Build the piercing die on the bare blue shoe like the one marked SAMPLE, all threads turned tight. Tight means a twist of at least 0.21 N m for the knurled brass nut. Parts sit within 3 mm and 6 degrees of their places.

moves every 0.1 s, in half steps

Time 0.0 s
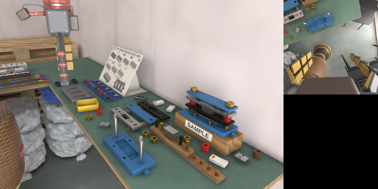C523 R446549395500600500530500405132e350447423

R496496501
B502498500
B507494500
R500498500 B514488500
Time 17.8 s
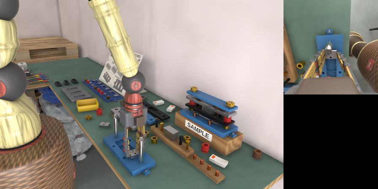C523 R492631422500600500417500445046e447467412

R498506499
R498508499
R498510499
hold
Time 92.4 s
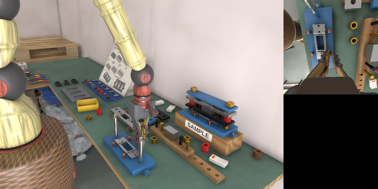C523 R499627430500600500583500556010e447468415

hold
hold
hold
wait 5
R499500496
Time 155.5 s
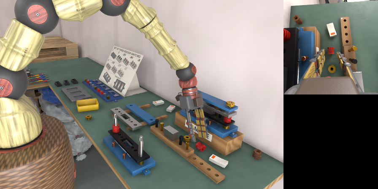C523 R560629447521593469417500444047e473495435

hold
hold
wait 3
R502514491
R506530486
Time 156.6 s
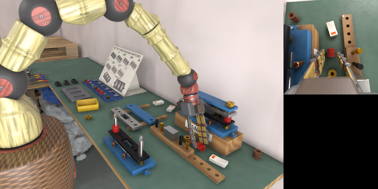C523 R561636445521593469417500444047e476499435

hold
R499500496
R499498498
R499498498500500500471
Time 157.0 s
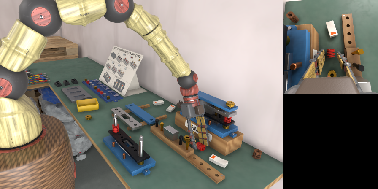C523 R561637444521593469417500444047e476500435

hold
hold
hold
hold
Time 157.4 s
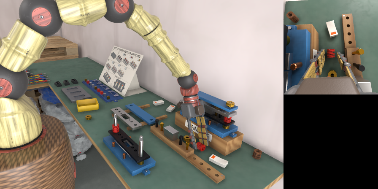C523 R562637444521593469417500444043e476500435

hold
hold
hold
hold
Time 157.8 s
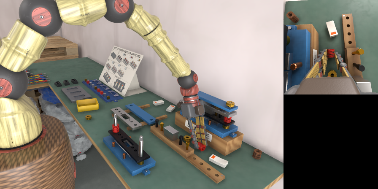C523 R562637444521593469417500444027e476500435

hold
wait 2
R497484497
R497470497
R499450498
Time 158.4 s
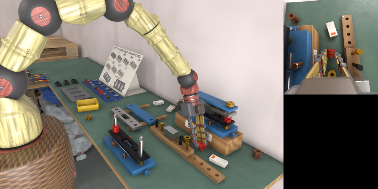C523 R561635444521593469417500444027e475498435

R497434497502500501500
R494420495513500509500
R490414493526500517500
R482412489534500523500
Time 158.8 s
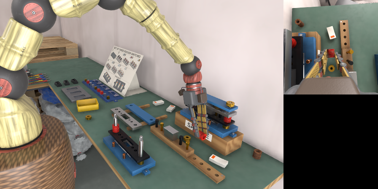C523 R561621444516596477417500444027e471489429

R472414483534500523500
R463418480534500523500
R453426474534500525500
R444434471536500525500
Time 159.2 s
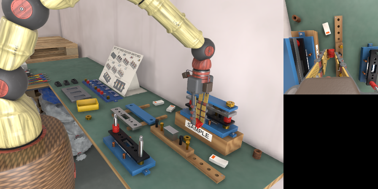C523 R554605440501600500417500444027e467478418

R437444464536500525500
R432452461534500523500
R428460459534500525500
R425470457534500525500
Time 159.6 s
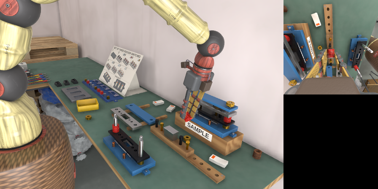C523 R541595433485596523417501444027e462472407

R423478456534500525500
R420484455534500523500
R420490455536500523500
R420496455536498525500
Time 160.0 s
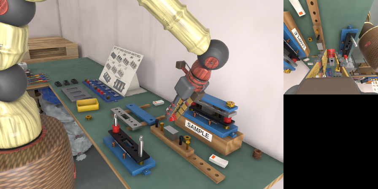C523 R526592424471584545417501445027e460471397

R420504455534498525500
R423510456534498525500
R423516458534500523500
R429520462534500523500
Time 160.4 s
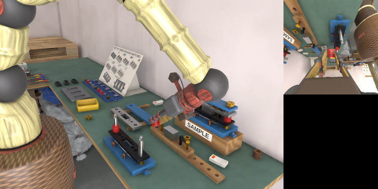C523 R511594415458565563417501445027e464476386

R440518467534500523500
R453518476534498523500
R468516484531498522500
R481508493519498515500
